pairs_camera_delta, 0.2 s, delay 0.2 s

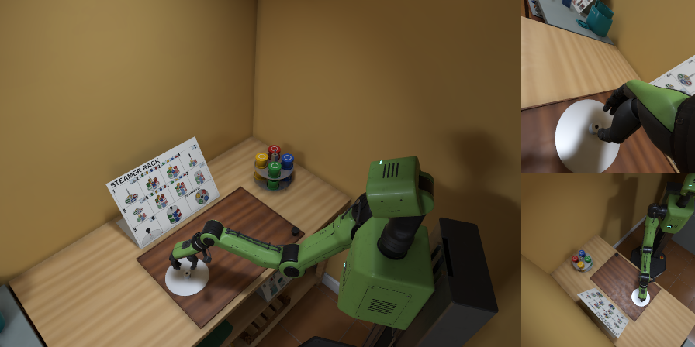R -274 338 1346, -4 72 69, -99 -10 4, 36, tips 15 22 124, 24 72 125, 6 73 125, -10 40 66. Base. Camera 1259, 4 -73 -69

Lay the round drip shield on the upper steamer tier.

position x=+0 y=+9 z=+9 rotation rx=-0.1 ry=+0.3 rz=+0.1 grip=+1 thumb thumb_x=+0 thumb_y=+0 thumb_z=+0 index index_x=+0 index_y=+1 index_z=+0 middle middle_x=+0 middle_y=+0 middle_z=+0 ring ring_x=+0 ring_y=+0 ring_z=+0 | base forward=+0 left=+0 turn_left=+0.0
